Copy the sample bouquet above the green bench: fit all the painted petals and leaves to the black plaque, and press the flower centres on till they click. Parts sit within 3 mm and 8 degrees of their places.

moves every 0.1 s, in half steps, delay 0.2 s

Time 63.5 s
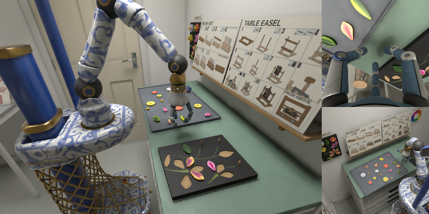C529 R514600398500600499537499407045t500470646i526515647m474515647e457483416

R472512561503508501500
R480516545
R488520532500502500500
R495518515500502500500
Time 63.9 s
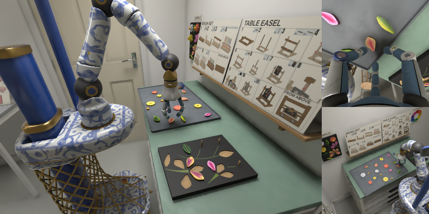C529 R508601413500600500531500405045t500470646i526515647m474515647e451481422

R498512505
R501508502
R500506500
hold
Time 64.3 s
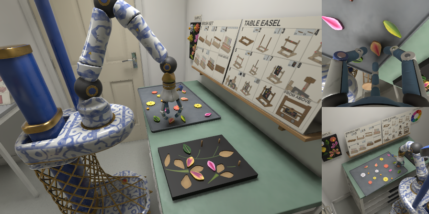C529 R507605416500600500530500405045t500470646i526515647m474515647e452482424

hold
hold
R504508499
R503518497499500503500
R504524499
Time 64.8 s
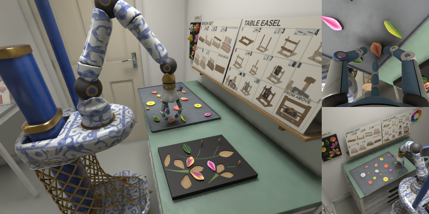C529 R507606416500600500530500405045t500470646i526515647m474515647e452482424

R500526500
R500524500
R500518500
R500510500
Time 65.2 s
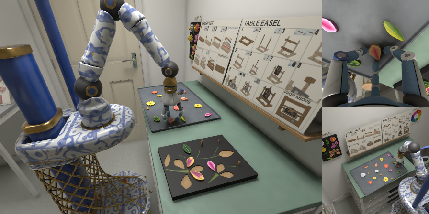C529 R507610416498600499530500405045t500470646i526515647m474515647e457485426

hold
hold
hold
Rt500505500i495498500m504497500
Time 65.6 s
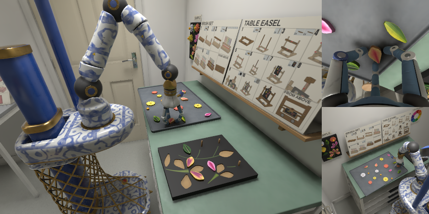C529 R507613416499600499530500405045t500470646i527515647m474515647e459486426

hold
Rt500505500i495498500m504497500
Rt500505500i495497500m505498500
Rt500505500m505498500
Rt500499500i499500500m505498500
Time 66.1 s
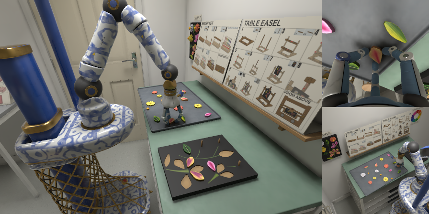C529 R507613416499600499530500405036t500475647i523513647m478512647e458486426

Rt500503498i496497498m503498498
Rm502499498
Rt500503499m501500499
hold
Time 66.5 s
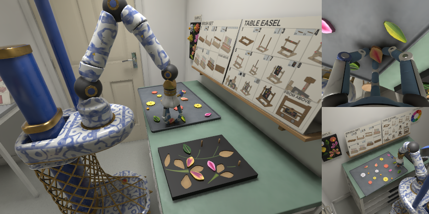C529 R507613416499600499530500405032t500476647i523513647m481511647e458486426

hold
R499486498
R500470494500498500500
R500460477500490500500
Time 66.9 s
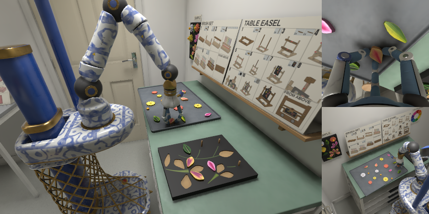C529 R507613416499600499530500405032t500477646i523513647m481510646e458486426

R502460457500482500500
R503470431500474500500
R504484409500466500500
R505494394500458500500
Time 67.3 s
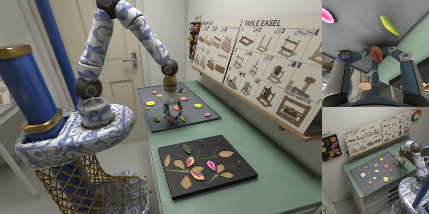C529 R507605411499600499537500407032t500477646i523513647m481510646e454482422

R506498385498454501500
R508498383498454501500
R506500385498454501500
R504500391497456499500
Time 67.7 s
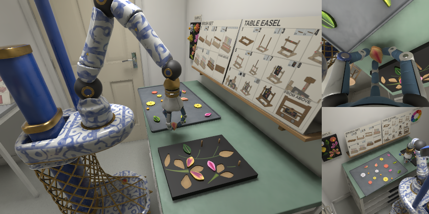C529 R509603389499600500563500422032t500477646i523513647m481510646e457482412

R503500399497458499500i496496499m501502500
R504498409500464500500
R504500420500468500500
R503502431497472499500
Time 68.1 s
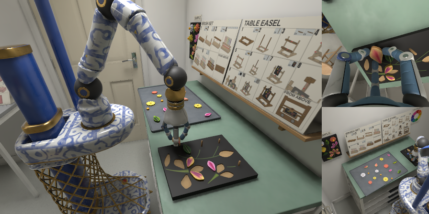C529 R510603362499600500587501451032t500477646i523513647m481511646e463486398

R503504442497478499500m502498499
R503506459498484501500
R501508472500488500500
R500508483
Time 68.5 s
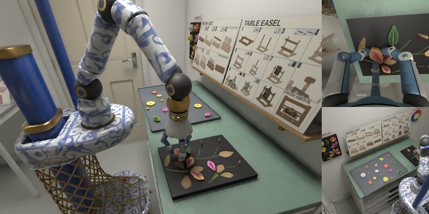C529 R510604349499600500594501467032t500477646i522512647m480512646e465488392

R499506492497498499500
R502504499
R501504502
R500504500500500500500
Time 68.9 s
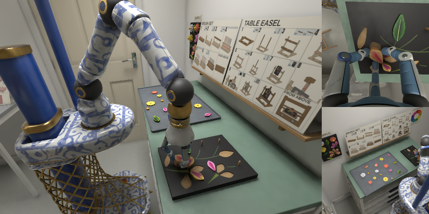C529 R511606345499600499596501472031t500477646i522512647m481511646e467490390

hold
hold
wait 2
R498498501502508499500i496498498
R499498503502516499500
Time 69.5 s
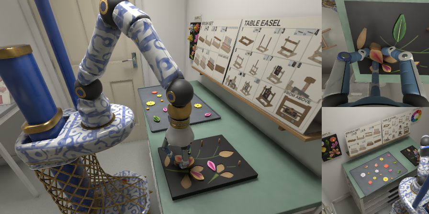C529 R511606345499600499596501473031t500477646i522512647m481511646e467490390

R497500503500522500500
R497500503500526500500
R497498503500524500500
R499500503500518500500
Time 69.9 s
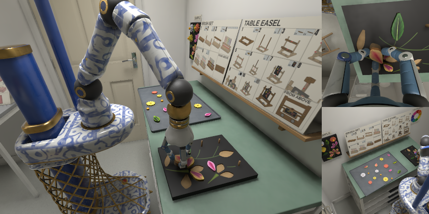C529 R510606345499600499593501463031t500477646i522512646m480511646e467490390

R499500503500512500500
R499500503500506500500
R500500500500504500500m501499500
R500500500
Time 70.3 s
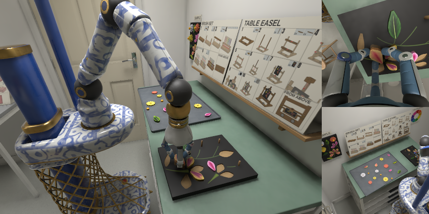C529 R510606346499600500586501450031t500477646i522512646m480511646e467490391

hold
hold
hold
hold
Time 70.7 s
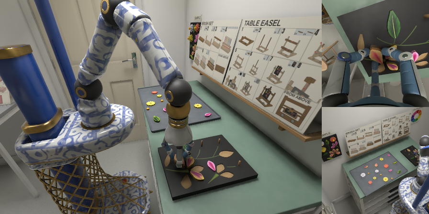C529 R510606346499600500585501448031t500477646i521512646m480511647e468490391

hold
R500506500500496500500
R500512500500492500500
R500514500
R498512501
R500508500
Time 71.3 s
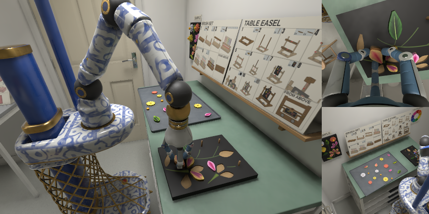C529 R510608346499600500587501451031t500477646i521512646m480511647e468490391

R500504500
hold
R500500500
hold
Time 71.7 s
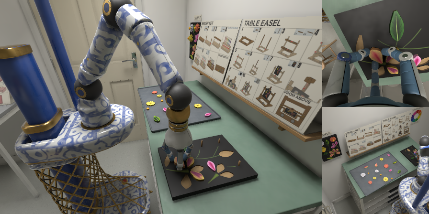C529 R510610346499600500587501451031t500477646i521512646m480511647e469491390

hold
Rt500501500i499499500
Rt500500499i499500500m501500500
Rt500499500i501500500m499501500
Rt500498500i501501500m498501500
Rt500497500i502501500m497501500
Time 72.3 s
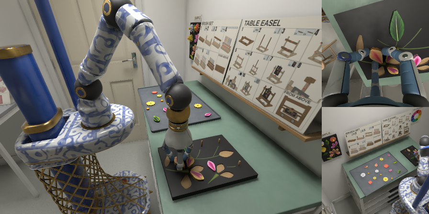C529 R510610346499600500587501451033t500476646i522513647m480511647e469491390

Rt500498500m498501500
Ri501500500m498502500
Rt500499500
hold
hold
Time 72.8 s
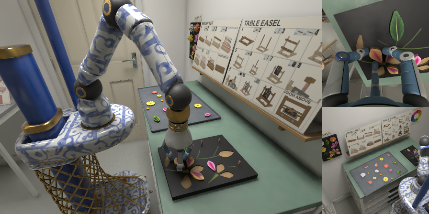C529 R510610346499600500587501451038t500474646i524513647m476513647e469491390

hold
R499486504t500501500i498499499m503499499
R498470513500498500500t500504499i493497498m507496498
R496468537500494500500t500500501i499500500m501499500
R494474561500492500500t500503499i496498499m504498499
R492484586501490502500t500499501i502501501m498502501
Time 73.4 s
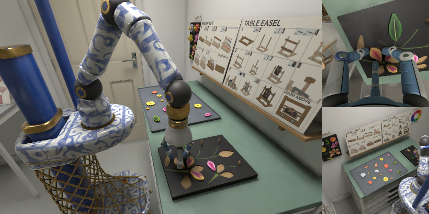C529 R510606347499600499587500451034t500474646i522512646m479512646e467489392

R490492605501488502500
R490498616503486501500
R490500622503486501500
R489500625501486502500m499500500
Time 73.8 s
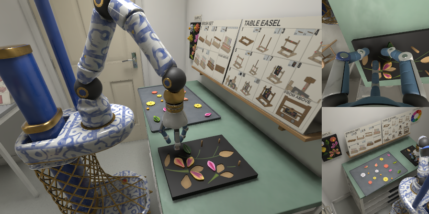C529 R508603365499600499591500458033t500475647i521512646m479512646e460484400

R489500625501486502500
R488500623502484499500
R488500623502484499500
R489500620503486501500
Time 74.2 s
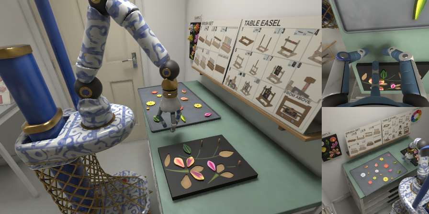C529 R506603392499600499595501468035t500474647i522513646m478513646e453480409

R490498618503486501500e490500539
R491498607503486501500
R491500596503488501500
R494502580502492499500
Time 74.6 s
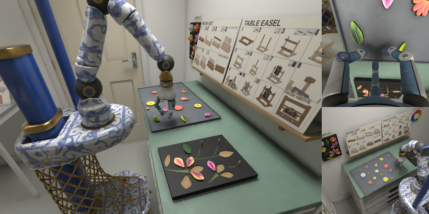C529 R503603419499600499598501479035t500474647i522513646m478513646e449479417

R494502568502492499500
R495504553503492501500
R497508539
R498508524500498500500
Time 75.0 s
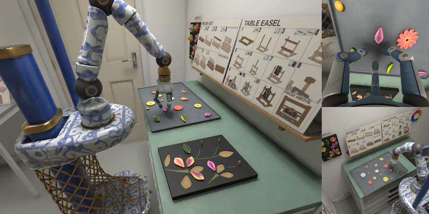C529 R502603437499600499599501487035t500474647i522513646m478513646e448480424

R500508511
R501506502
R500504500
R500502500
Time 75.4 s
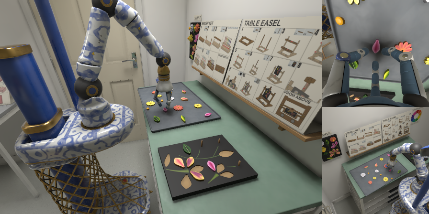C529 R501605443499600499599501489035t500474647i522513646m478513646e449481426

R500502500
hold
hold
hold
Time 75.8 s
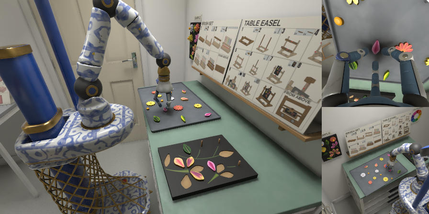C529 R501606443499600499599501489035t500474647i522513646m478513646e450482427

R503506501502498499500
R503514501502496499500
R502522499500496500500
R502526499
R501524502
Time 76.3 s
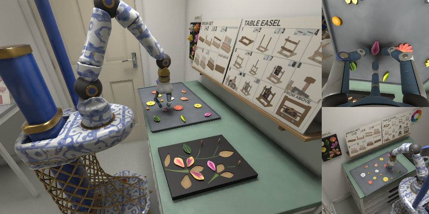C529 R501607444499600500600501491035t500474647i522513646m478513646e451482427

R500520500
R500510500
hold
hold
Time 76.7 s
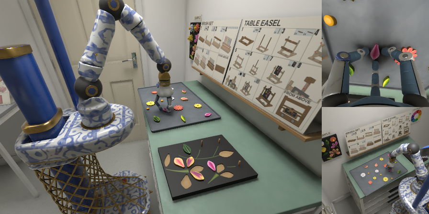C529 R502612444499600500600501492035t500474647i522513646m478513646e455484429

Rt500504500i498499500m502499500
Rt500506500i496498500m504498500
Rt500506500m504498500
Rt500506500i496498500m504498500
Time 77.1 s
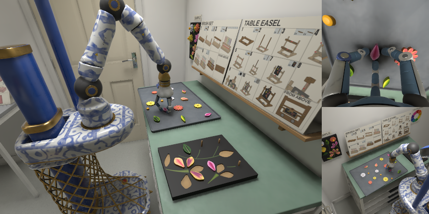C529 R502613444499600500600501492033t500476647i521512646m479512646e455484429

Rt500506500i496497500m504497500
Rt500502499i499499499m502499499
Rt500503498i497498498m503498498
hold
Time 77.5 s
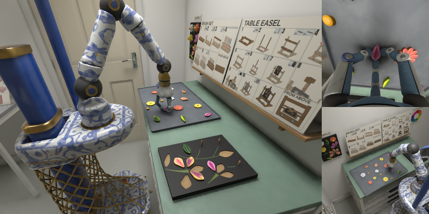C529 R502613444499600500600501492025t500481648i518511647m482511647e455484429

hold
hold
R499484498
R501468496
R505454485500496500500
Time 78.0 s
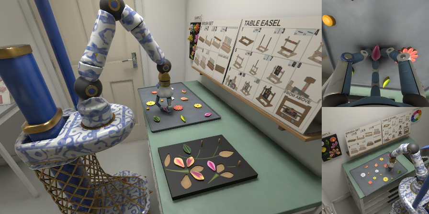C529 R502612444499600500600501492025t500481647i518511646m482511646e455484429

R512446473500490500500
R524452447500480500500
R534466422500472500500
R542482403498468501500
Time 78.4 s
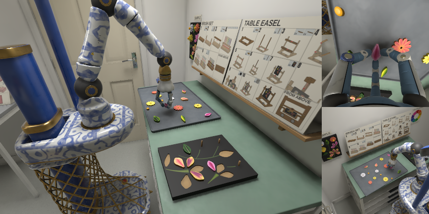C529 R504602439499600500600501497025t500481647i518511646m482511646e449481424

R548494394498464501500
R549500392500462500500
R549500392499464498500
R546500390497462499500
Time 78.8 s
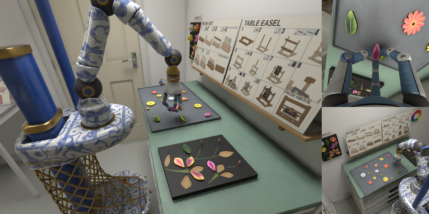C529 R513599418498600500597501523025t500481647i518511646m482511646e452480416

R546500390497462499500
R548500390499462498500
R548500390499462498500
R547500392497462499500
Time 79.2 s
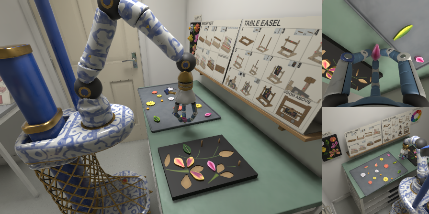C529 R523599394498600500587501549025t500481647i518511646m482511646e461484408

R548498394497464499500
R547498392499464498500
R547500392499462498500
R545500397497464499500
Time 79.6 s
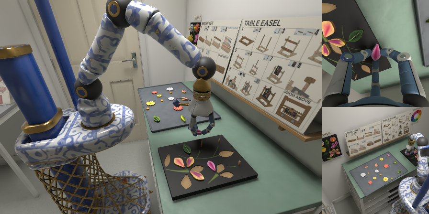C529 R534599370498600500570501572025t500481647i518511646m482511646e470490397

R543500404497466499500
R537500413499470498500
R532504423499474498500
R529510437499478496500
